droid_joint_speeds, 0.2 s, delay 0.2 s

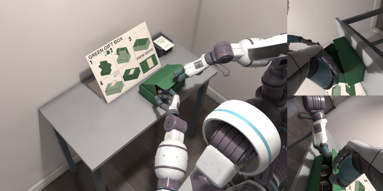R joints 30 59 -37 136 47 -48 -21, 514 -136 990, 49 2 -87, 26 95 17, 26, tips 22 35 154, 30 82 155, 6 82 155. L joints 12 33 -42 125 -16 -27 -37, 546 3 914, 96 4 -28, -6 100 -7, 5, tips 21 -45 152, 30 -67 155, 6 -75 152. Torso joints 544. Camera -140 754 2224, 45 -42 -79, -68 -74 0

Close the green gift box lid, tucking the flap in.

[-0.04, 0.05, 0.02, 0.02, 0.01, 0.05, 0.00, 0.78, 0.000, 0.000, 0.000, 0.000, 0.000, 0.000, 0.000, 0.000, 0.000, 0.64, 0.22, -0.07, -0.01, 1.35, -0.61, -0.22, 0.76, 0.000, 0.005, 0.003, 0.000, -0.009, 0.001, 0.000, -0.005, 0.002, 0.001]
